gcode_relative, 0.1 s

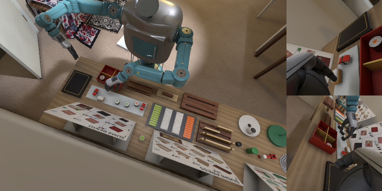R 453 -421 136, 0 0 -100, 34 94 0, 96, tips 15 -12 123, 21 106 124, 4 106 125. L 560 -63 72, 21 -1 -98, -61 78 -14, 28, tips 15 -17 125, 15 -76 126, 6 -43 74. Base. Camera 879 235 969, -37 -9 -92, -39 92 7

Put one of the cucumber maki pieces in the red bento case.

T2 G91 G1 X5.7 Y8.1 Z0.2 A3.0 B-2.4 C0.1 S27.4
